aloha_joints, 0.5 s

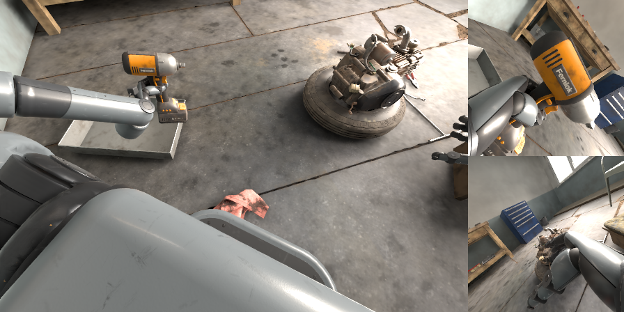R joints -23 78 -2 122 20 4 122, 541 -288 409, 38 86 -33, 92 -37 9, 96, tips 17 -13 122, 29 106 123, 6 107 125, -18 107 121. L joints 8 100 -50 116 147 52 45, 530 502 291, 95 -29 -14, -28 -95 11, 0, tips 8 -47 119, 25 -66 122, 6 -62 122, -15 -71 120. Torso joints 17. Camera 113 31 756, 46 22 -86, 44 -90 0
[0.143, 1.737, -0.865, 2.032, 2.568, 0.914, 0.787, 0.00, 0.008, -0.047, 0.119, 0.025, -0.066, 0.122, 0.006, -0.062, 0.122, -0.015, -0.071, 0.120, -0.406, 1.365, -0.026, 2.126, 0.350, 0.065, 2.128, 1.00, 0.017, -0.013, 0.122, 0.029, 0.106, 0.123, 0.006, 0.107, 0.125, -0.018, 0.107, 0.121, 0.017]

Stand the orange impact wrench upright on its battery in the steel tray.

[-0.003, 1.892, -0.930, 1.916, 2.389, 0.910, 1.151, 0.00, 0.021, -0.072, 0.106, 0.025, -0.058, 0.121, 0.006, -0.061, 0.122, -0.015, -0.068, 0.119, -0.409, 1.361, -0.025, 2.125, 0.349, 0.070, 2.126, 1.00, 0.017, -0.013, 0.122, 0.029, 0.106, 0.124, 0.006, 0.107, 0.125, -0.018, 0.107, 0.121, 0.018]
